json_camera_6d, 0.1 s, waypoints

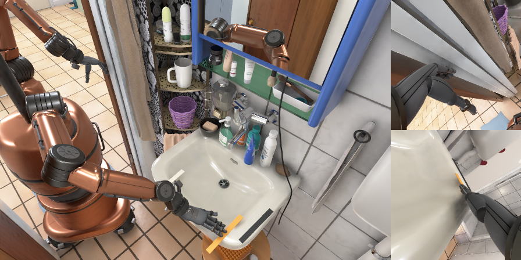R 24 343 912, 18 75 64, 92 11 -38, 25, tips 46 87 63, 22 120 83, 4 131 83, -15 122 79. L -454 -246 1168, 0 71 71, -72 50 -49, 81, tips 13 10 103, 18 -89 104, 3 -89 105, -11 -90 102. Camera 1680, 0 -71 -71
{"right": {"position": [0.024, 0.343, 0.912], "rotation": [0.352, -0.656, 0.667, 0.919, 0.106, -0.380], "gripper": 0.025, "thumb": [0.046, 0.087, 0.063], "index": [0.022, 0.120, 0.083], "middle": [0.004, 0.131, 0.083], "ring": [-0.015, 0.122, 0.079]}, "left": {"position": [-0.454, -0.246, 1.168], "rotation": [0.699, 0.504, -0.508, -0.715, 0.495, -0.493], "gripper": 0.081, "thumb": [0.013, 0.010, 0.103], "index": [0.018, -0.089, 0.104], "middle": [0.003, -0.089, 0.105], "ring": [-0.011, -0.090, 0.102]}}

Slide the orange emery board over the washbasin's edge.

{"right": {"position": [-0.027, 0.322, 0.934], "rotation": [0.342, -0.656, 0.673, 0.924, 0.103, -0.368], "gripper": 0.024, "thumb": [0.046, 0.087, 0.063], "index": [0.023, 0.122, 0.080], "middle": [0.003, 0.125, 0.089], "ring": [-0.015, 0.122, 0.082]}, "left": {"position": [-0.453, -0.246, 1.169], "rotation": [0.699, 0.503, -0.508, -0.715, 0.496, -0.492], "gripper": 0.081, "thumb": [0.013, 0.010, 0.103], "index": [0.018, -0.089, 0.104], "middle": [0.003, -0.089, 0.105], "ring": [-0.011, -0.090, 0.102]}}
